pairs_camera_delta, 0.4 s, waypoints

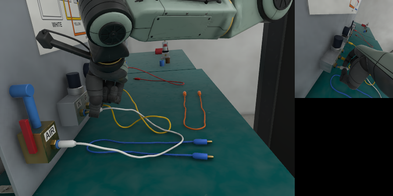R -124 39 513, -22 91 35, 6 -35 94, 0, tips 20 44 128, 26 67 130, 8 54 76, -13 52 67. Base. Camera 280, -8 -94 -34

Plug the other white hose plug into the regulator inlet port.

position x=-6 y=+0 z=-2 rotation rx=-0.1 ry=-0.2 rz=+0.1 grip=+1 thumb thumb_x=+5 thumb_y=+17 thumb_z=-9 index index_x=+2 index_y=-17 index_z=-10 middle middle_x=+0 middle_y=+0 middle_z=+1 ring ring_x=+0 ring_y=+0 ring_z=+0 | base forward=+0 left=+0 turn_left=+0.0
